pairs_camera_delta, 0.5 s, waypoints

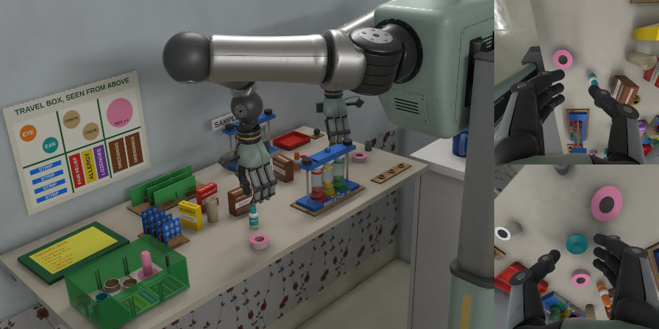R 283 -80 2002, 7 93 37, 20 35 -91, 53, tips 0 -36 145, 23 34 147, 0 35 147, -23 34 146. L 16 72 1555, 7 90 43, -60 -30 74, 39, tips 0 28 145, 23 -27 146, 0 -28 146, -23 -27 147. Base. Camera 1759, -6 -90 -42

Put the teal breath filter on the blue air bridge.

R: position x=+2 y=+27 z=+13 rotation rx=+0.1 ry=+0.0 rz=+0.0 grip=+1 thumb thumb_x=+0 thumb_y=-1 thumb_z=+0 index index_x=+0 index_y=+0 index_z=+0 middle middle_x=+0 middle_y=+0 middle_z=+0 ring ring_x=+0 ring_y=+0 ring_z=+0 | L: position x=+0 y=+0 z=+0 grip=-1 thumb thumb_x=+0 thumb_y=+1 thumb_z=+0 index index_x=+0 index_y=+0 index_z=+0 middle middle_x=+0 middle_y=+0 middle_z=+0 ring ring_x=+0 ring_y=+0 ring_z=+0 | base forward=+0 left=+0 turn_left=+0.0
